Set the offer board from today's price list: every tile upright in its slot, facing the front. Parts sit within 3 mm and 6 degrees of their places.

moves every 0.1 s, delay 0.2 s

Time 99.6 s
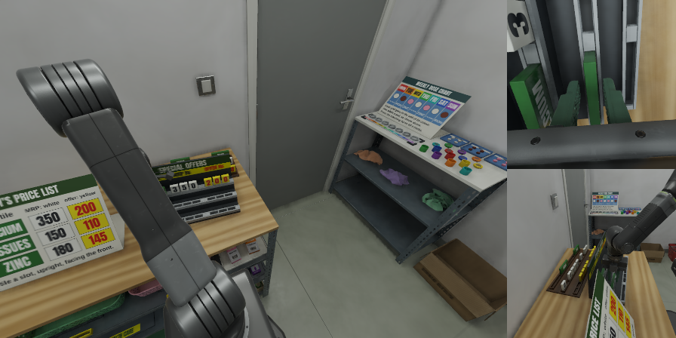C541 R403664380500600500527500404026e429532330

R501482500
R501466502
R500452506
R500446515
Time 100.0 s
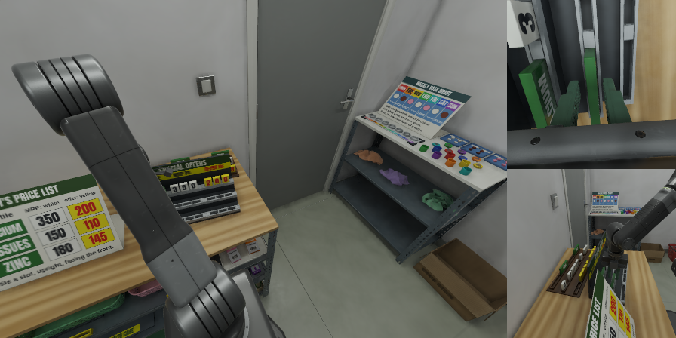C541 R403655381500600500527500404026e433528326

R500448527
R499456539
R499467549
R498484556
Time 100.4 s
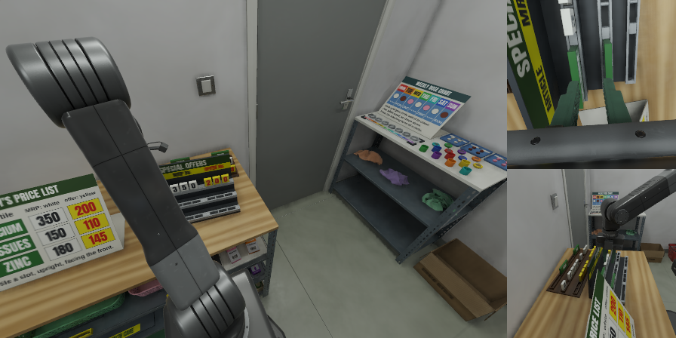C541 R403635390500600500527501404026e438523322

R498499560
R498512560
R498521558500499500500
R499530552
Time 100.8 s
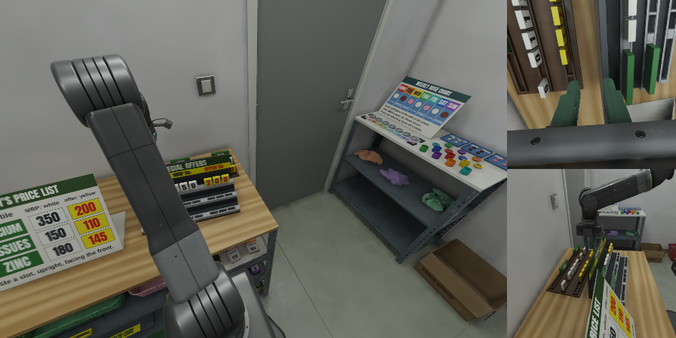C541 R402630415500600500527500404026e437531335

R499538546
R499545538
R499549529
R500546517
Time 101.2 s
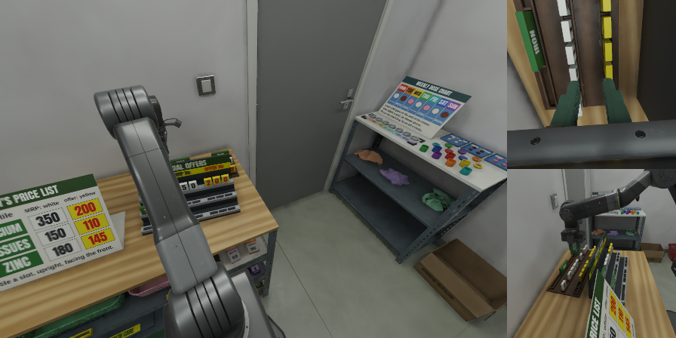C541 R402647439500600499527499404026e430555357

R500538508
R500525503
R500515500
R500507499
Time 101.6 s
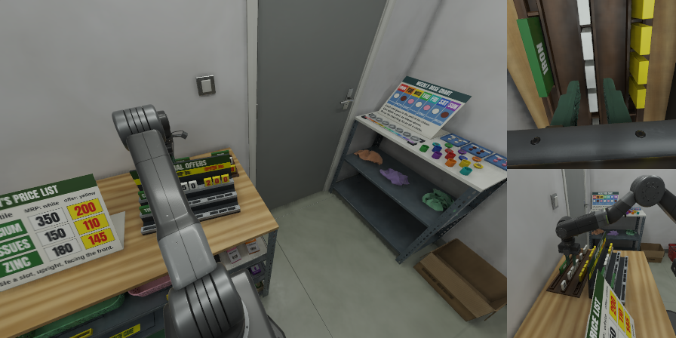C541 R402663444500600499527499404026e428565363

hold
hold
hold
R501506499
R501513499
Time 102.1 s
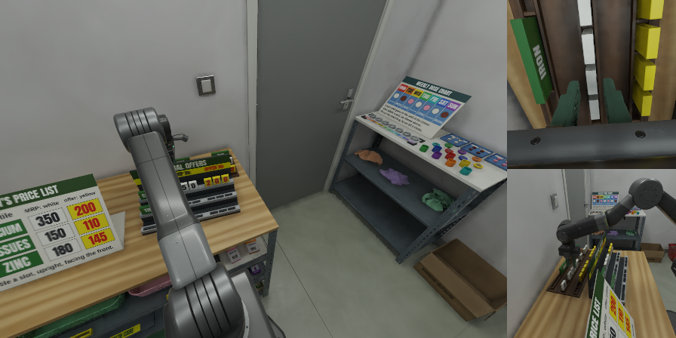C541 R401666444500600500527500404026e428567364

R501515499
R500511499500500500474
R500505499
hold
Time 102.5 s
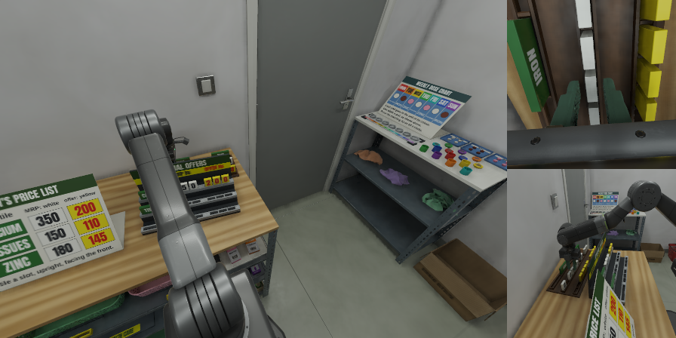C541 R401671444500600500527500404026e427569366

hold
hold
hold
R501498499
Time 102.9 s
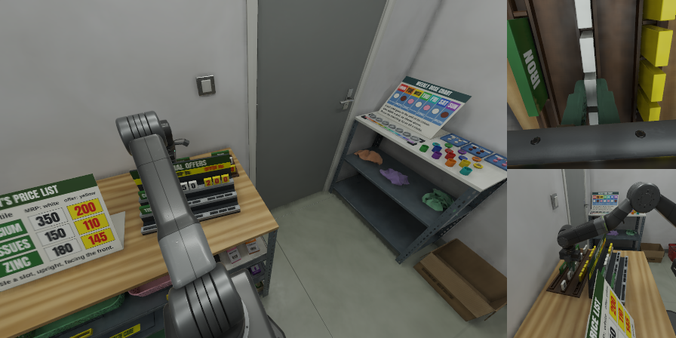C541 R401672444500600500527500404011e427570366

R501491499
R501481499
R500464499
R501450498
R503441494
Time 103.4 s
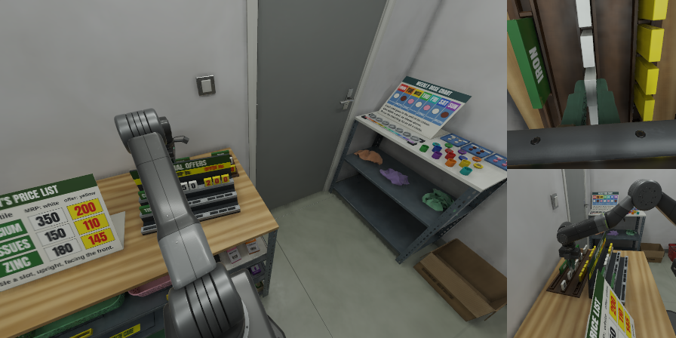C541 R401664444500600500527500404011e428566364

R504439488
R507441479
R510445471
R513451462
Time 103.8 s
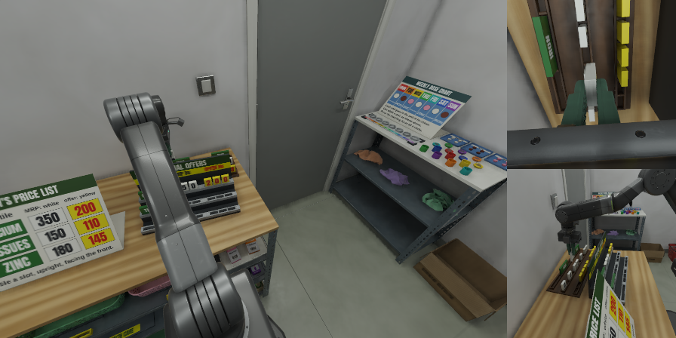C541 R402641440500600500527500404011e431555358

R516460454
R518474447
R520488443
R520504442500501500500
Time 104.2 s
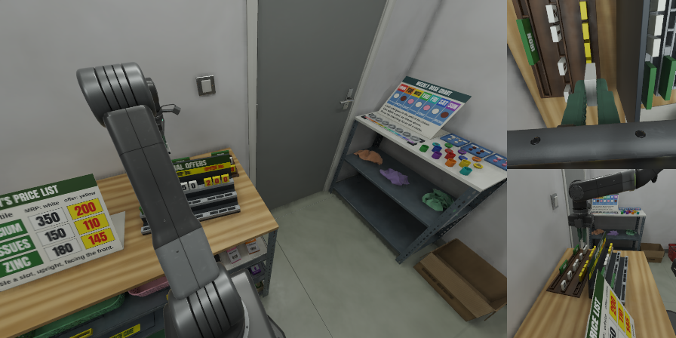C541 R409621420500600500527500404011e440531337

R519517444
R518531450
R515542457
R511549467
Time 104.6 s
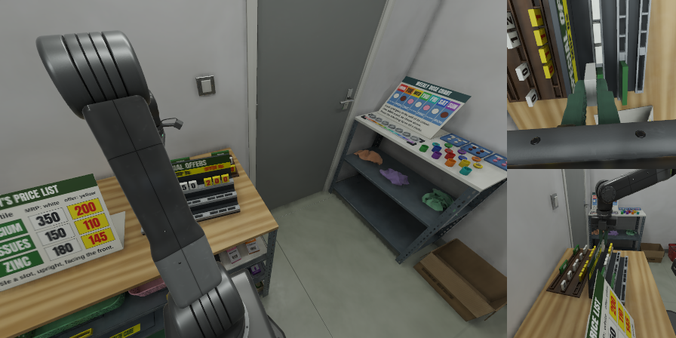C541 R417628396500600501527501404011e447521322

R508552477
R505548488
R502539495
R501526498500500500500
